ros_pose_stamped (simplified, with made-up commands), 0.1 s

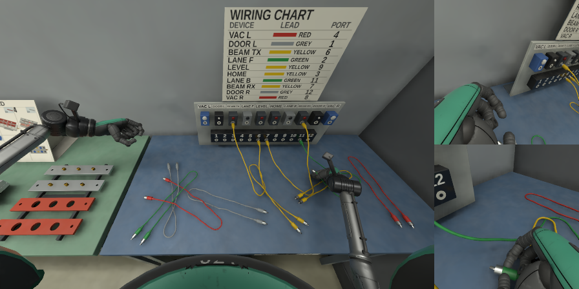R 463 -462 10, 50 21 -84, 37 -93 -1, 1, tips 18 33 108, 19 55 110, 7 43 64, -10 41 58, -21 40 52. L 482 289 216, -22 -73 -65, -97 24 5, 11, tips 17 -28 106, 17 -66 108, 6 -43 74, -10 -40 66, -22 -39 60. Base. Head 0 45. Camera 89 -1 595, 70 0 -72, 0 -100 0
right_pose: {position: {x: 0.4634, y: -0.4620, z: 0.0102}, orientation: {x: -0.942, y: -0.180, z: -0.277, w: 0.056}}
right_gripper: {position: 0.0013}
right_thumb: {thumb_x: 0.0182, thumb_y: 0.0327, thumb_z: 0.1076}
right_index: {index_x: 0.0188, index_y: 0.0546, index_z: 0.1098}
right_middle: {middle_x: 0.0066, middle_y: 0.0433, middle_z: 0.0640}
right_ring: {ring_x: -0.0097, ring_y: 0.0408, ring_z: 0.0578}
right_little: {little_x: -0.0213, little_y: 0.0403, little_z: 0.0523}
left_pose: {position: {x: 0.4820, y: 0.2894, z: 0.2164}, orientation: {x: 0.568, y: -0.708, z: 0.240, w: 0.345}}
left_gripper: {position: 0.0111}
left_thumb: {thumb_x: 0.0172, thumb_y: -0.0285, thumb_z: 0.1065}
left_index: {index_x: 0.0174, index_y: -0.0657, index_z: 0.1076}
left_middle: {middle_x: 0.0064, middle_y: -0.0434, middle_z: 0.0741}
left_ring: {ring_x: -0.0099, ring_y: -0.0402, ring_z: 0.0660}
left_little: {little_x: -0.0218, little_y: -0.0391, little_z: 0.0595}
base: {forward: 0.0000, left: 0.0000, turn_left: 0.000}
head: {pan: -0.002, tilt: 0.784}

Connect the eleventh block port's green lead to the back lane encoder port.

right_pose: {position: {x: 0.4635, y: -0.4620, z: 0.0389}, orientation: {x: -0.942, y: -0.180, z: -0.279, w: 0.056}}
right_gripper: {position: 0.0000}
right_thumb: {thumb_x: 0.0195, thumb_y: 0.0517, thumb_z: 0.0953}
right_index: {index_x: 0.0226, index_y: 0.0344, index_z: 0.0948}
right_middle: {middle_x: 0.0066, middle_y: 0.0443, middle_z: 0.0630}
right_ring: {ring_x: -0.0097, ring_y: 0.0418, ring_z: 0.0558}
right_little: {little_x: -0.0210, little_y: 0.0405, little_z: 0.0521}
left_pose: {position: {x: 0.4817, y: 0.2899, z: 0.2165}, orientation: {x: 0.568, y: -0.708, z: 0.240, w: 0.345}}
left_gripper: {position: 0.0114}
left_thumb: {thumb_x: 0.0174, thumb_y: -0.0279, thumb_z: 0.1064}
left_index: {index_x: 0.0172, index_y: -0.0658, index_z: 0.1076}
left_middle: {middle_x: 0.0064, middle_y: -0.0435, middle_z: 0.0742}
left_ring: {ring_x: -0.0099, ring_y: -0.0401, ring_z: 0.0660}
left_little: {little_x: -0.0216, little_y: -0.0391, little_z: 0.0597}
base: {forward: 0.0000, left: 0.0001, turn_left: 0.000}
head: {pan: -0.001, tilt: 0.782}
